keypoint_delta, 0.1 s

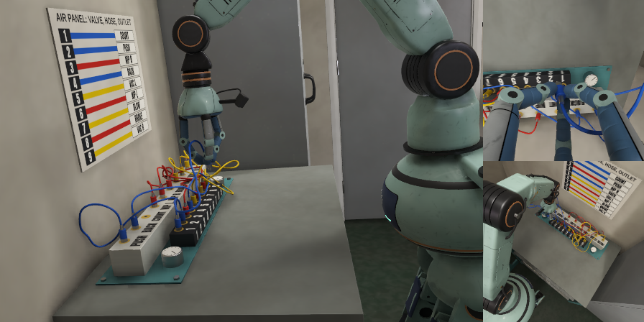R -102 227 889, -2 100 -7, -64 -6 -77, 8, tips 0 -18 146, 8 4 145, -8 4 146. Base. Camera 1271, -3 26 96, 99 11 0

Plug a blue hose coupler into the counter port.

R444498522483499478498496487t500513494i485492490m514490491
